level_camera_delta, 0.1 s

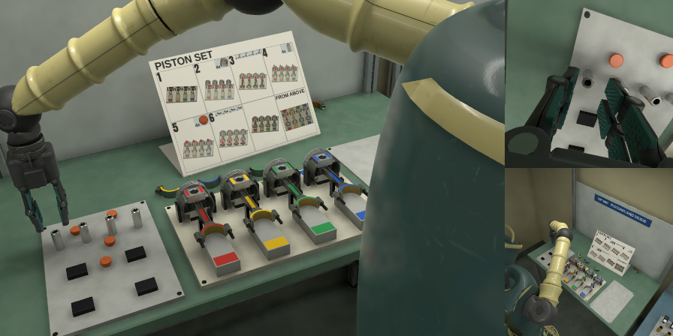R -433 586 806, 1 100 0, 92 0 38, 36. Base. Camera 675, -3 52 85, 100 5 0

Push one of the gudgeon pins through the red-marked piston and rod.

R497504501501500501500 B500500500
